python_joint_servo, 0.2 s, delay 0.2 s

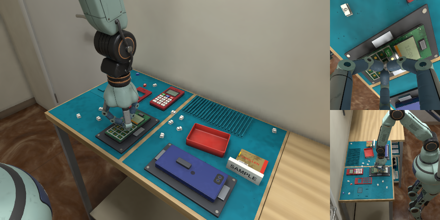R joints 1 32 129 1 14 58, 368 -3 35, 1 0 -100, 51 -86 0, 9, tips 0 -12 133, 11 6 133, -12 6 133. Torso joints 310. Base. Camera 34 -376 471, 66 44 -61, 58 -81 4
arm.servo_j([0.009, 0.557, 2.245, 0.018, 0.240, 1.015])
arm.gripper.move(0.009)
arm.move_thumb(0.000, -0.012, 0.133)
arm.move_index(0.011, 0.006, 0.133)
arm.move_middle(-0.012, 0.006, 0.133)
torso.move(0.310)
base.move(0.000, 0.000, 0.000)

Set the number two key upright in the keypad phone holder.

arm.servo_j([0.007, 0.578, 2.239, 0.018, 0.226, 1.029])
arm.gripper.move(0.000)
arm.move_thumb(0.000, -0.006, 0.129)
arm.move_index(0.002, 0.001, 0.127)
arm.move_middle(-0.002, 0.002, 0.126)
